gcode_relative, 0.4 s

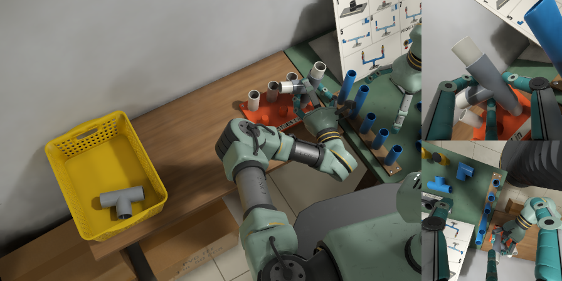R 402 -197 241, 0 0 -100, 0 100 0, 142, tips 0 -82 147, 71 41 147, -71 41 147. L 571 -62 104, 100 -7 -4, -8 -96 -26, 46, tips 0 29 145, 20 -22 145, -28 -18 146. Base. Camera -79 363 1223, 45 -10 -89, -27 -96 -3

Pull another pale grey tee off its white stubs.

T1 G91 G1 X0.7 Y0.2 Z-0.2
T2 G91 G1 X0.9 Y2.6 Z21.3 A-1.5 B0.5 C0.1 S30.8
T2 M100 (index) -1.1 -1.9 -0.3
M100 (base) 0.1 -0.1 -0.1
